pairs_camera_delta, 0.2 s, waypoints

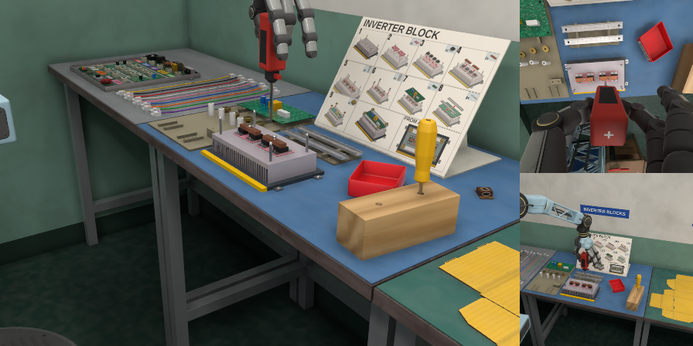R 24 -257 1088, 0 93 38, 45 34 -83, 35, tips 0 -29 175, 30 94 177, 0 29 178, -30 94 176. Base. Camera 457, 0 -92 -40

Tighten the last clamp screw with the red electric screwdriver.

position x=+5 y=+11 z=-3 rotation rx=-0.4 ry=+0.1 rz=+0.0 grip=-15 thumb thumb_x=+0 thumb_y=+29 thumb_z=-12 index index_x=+0 index_y=+0 index_z=+0 middle middle_x=+0 middle_y=-44 middle_z=-22 ring ring_x=+0 ring_y=+0 ring_z=+0 | base forward=+0 left=+0 turn_left=+0.0
